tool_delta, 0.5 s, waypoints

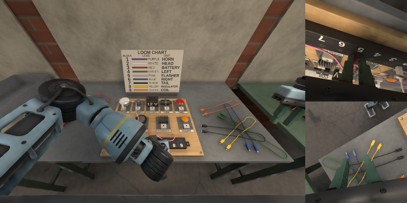R 466 310 213, -8 96 -28, -96 0 30, 30. L -1 481 214, -6 78 62, -99 1 -12, 11. Base. Head 0 45. Camera 543, 0 70 71, 100 0 0

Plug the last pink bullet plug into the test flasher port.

R499500500 L498500494499499500510 B500500500
